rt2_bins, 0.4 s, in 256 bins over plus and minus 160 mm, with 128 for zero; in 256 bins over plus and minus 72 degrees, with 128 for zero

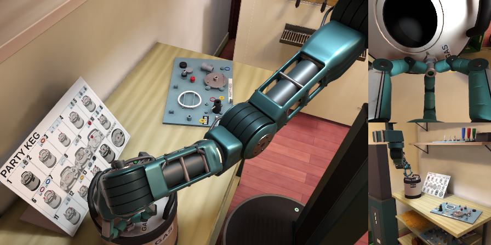R 504 384 1052, 0 0 -100, -71 70 0, 13, tips 0 -14 136, 15 9 136, -11 7 136. Base. Camera 321 665 1705, 14 -67 -73, -98 -20 0

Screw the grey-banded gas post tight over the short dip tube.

0 128 128 128 128 128 119 255 128 131 125 125 125 125 132 126 124 128 128 128
